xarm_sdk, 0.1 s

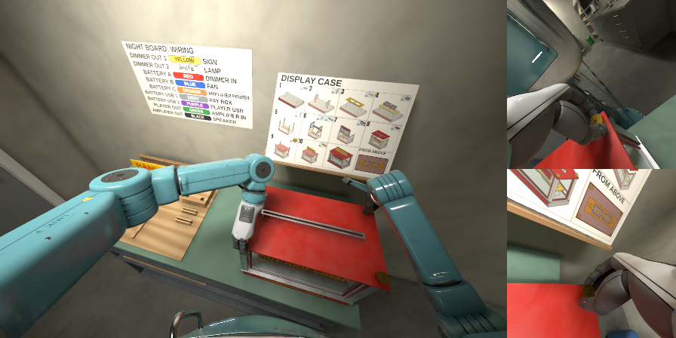R 434 -382 290, 0 0 -100, 59 -81 0, 21, tips 13 27 124, 22 63 126, 4 63 126. L 326 28 291, 0 0 -100, 97 -23 0, 19, tips 23 -29 124, 21 -65 125, 4 -60 124. Base. Head 0 45. Camera 96 0 804, 71 0 -70, 0 -100 0
right.set_servo_cartesian([433.5, -381.9, 289.5, 180.0, -0.2, 36.3])
right.set_gripper_position(185)
right.move_thumb(13.3, 26.9, 124.2)
right.move_index(21.6, 62.6, 125.7)
right.move_middle(3.8, 62.9, 125.7)
left.set_servo_cartesian([325.8, 28.2, 290.7, -179.8, -0.2, 76.7])
left.set_gripper_position(168)
left.move_thumb(23.4, -28.6, 123.7)
left.move_index(20.9, -64.9, 125.3)
left.move_middle(4.0, -60.3, 124.0)
base.move(0.0, 0.0, 0.0)
head.move(0.1, 44.7)

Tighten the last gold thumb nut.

right.set_servo_cartesian([433.3, -381.9, 289.5, 180.0, -0.2, 36.2])
right.set_gripper_position(54)
right.move_thumb(19.5, 55.5, 114.2)
right.move_index(19.7, 43.4, 117.7)
right.move_middle(4.5, 52.0, 121.5)
left.set_servo_cartesian([325.7, 28.6, 290.6, -179.8, -0.1, 76.4])
left.set_gripper_position(39)
left.move_thumb(13.2, -53.4, 114.7)
left.move_index(20.2, -45.3, 118.2)
left.move_middle(4.7, -56.1, 122.2)
base.move(0.0, 0.1, 0.0)
head.move(0.2, 44.6)
